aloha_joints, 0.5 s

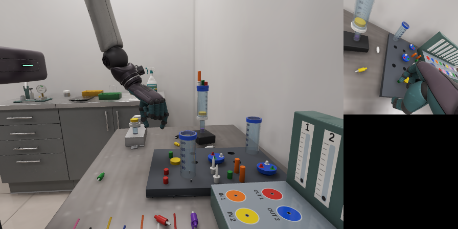R joints -50 53 -3 115 75 -31 -19, 419 256 112, 1 0 -100, 98 -19 1, 24, tips 15 19 124, 15 74 125, 6 43 74, -10 40 66, -21 39 60. Torso joints 882. Base. Camera 594 -337 290, -19 95 -23, 98 19 -3
[-0.871, 0.921, -0.050, 1.999, 1.317, -0.536, -0.336, 0.25, 0.015, 0.019, 0.124, 0.015, 0.074, 0.125, 0.006, 0.043, 0.074, -0.010, 0.040, 0.066, -0.021, 0.039, 0.060, 0.882, 0.000, 0.000, 0.000]

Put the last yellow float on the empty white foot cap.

[-0.779, 0.991, -0.015, 1.841, 1.798, -0.655, -0.513, 0.25, 0.015, 0.020, 0.124, 0.015, 0.074, 0.125, 0.006, 0.043, 0.074, -0.010, 0.040, 0.065, -0.021, 0.039, 0.060, 0.882, 0.000, 0.000, 0.000]
